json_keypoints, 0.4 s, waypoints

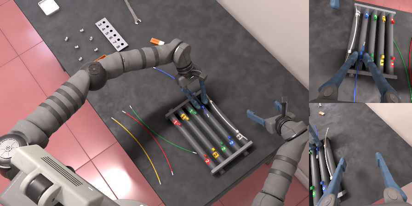R 738 -270 78, 41 57 -71, 80 -60 -2, 100. L 637 -47 54, -18 -55 -81, -95 31 0, 19. Camera 39 -349 1539, 30 28 -91, 58 -81 -6
{"right": {"points": [688.1, -338.7, 163.2, 689.7, -233.8, 79.4, 785.6, -306.2, 76.8]}, "left": {"points": [659.0, 19.4, 151.6, 618.6, -41.0, 54.1, 655.5, -53.0, 54.0]}}

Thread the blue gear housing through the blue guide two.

{"right": {"points": [687.8, -338.6, 163.4, 689.4, -233.7, 79.7, 785.3, -306.1, 77.1]}, "left": {"points": [651.2, -0.5, 141.4, 607.4, -71.2, 52.8, 644.3, -83.3, 52.7]}}
